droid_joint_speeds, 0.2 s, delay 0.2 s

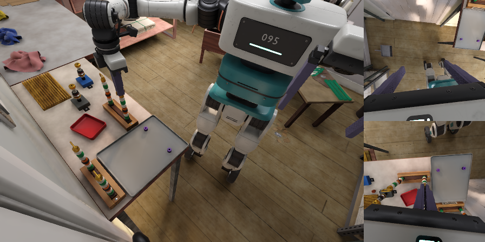R joints 71 72 -56 106 -91 107 -121, 413 -393 199, 0 0 -100, 44 90 0, 3. L joints 131 37 -94 99 126 -105 65, 380 159 393, 0 0 -100, 0 -100 0, 128. Torso joints 393. Base. Camera 742 10 667, -56 -25 -79, -49 87 8

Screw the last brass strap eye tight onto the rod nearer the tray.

[-0.04, -0.01, 0.05, 0.00, -0.01, 0.02, 2.12, 1.00, 0.00, 0.00, 0.00, 0.00, 0.00, 0.00, 0.00, 0.00, 0.000, 0.000, 0.000, 0.00]
